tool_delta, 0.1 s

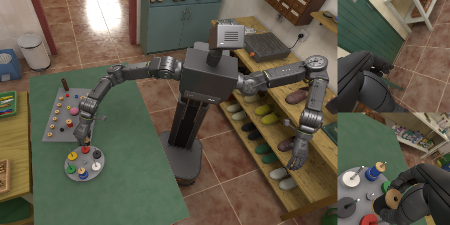R -295 999 538, -1 100 1, -36 1 -93, 26, tips 13 20 104, 20 58 105, 5 59 105, -9 36 47, -18 35 42. L 640 823 420, 0 100 0, 18 0 98, 81, tips 13 10 103, 18 -89 104, 3 -90 105, -11 -90 102, -24 -88 86. Base. Camera 1156, 10 79 60, 99 -12 0

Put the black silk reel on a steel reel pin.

R528505504499501497485t501511497i500495499m501495498r500499500l501499501 L500500500500500500500 B500500500
